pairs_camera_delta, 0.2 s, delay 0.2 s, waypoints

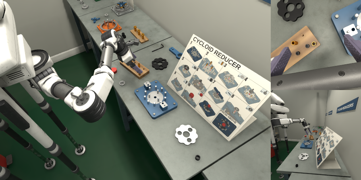R 8 -139 1049, 54 42 72, 26 73 -63, 110. Base. Camera 846, -9 -63 -77

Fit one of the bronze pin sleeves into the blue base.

position x=+2 y=+2 z=+8 rotation rx=+0.1 ry=+0.1 rz=+0.2 grip=-40 | base forward=+0 left=+1 turn_left=+0.0
